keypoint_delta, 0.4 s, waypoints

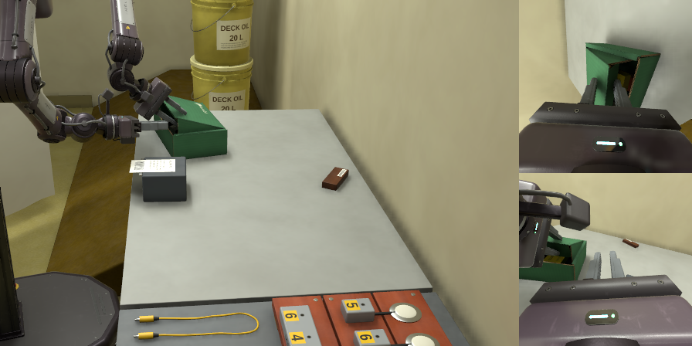R -242 633 1626, 93 7 36, 36 -25 -90, 16. L -216 662 1772, 72 64 27, -60 77 -23, 30. Base. Camera 776, 1 43 90, 100 -3 0

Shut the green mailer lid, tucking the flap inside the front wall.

R477487475498513505504478491 L511480505424551471486538495 B500500500
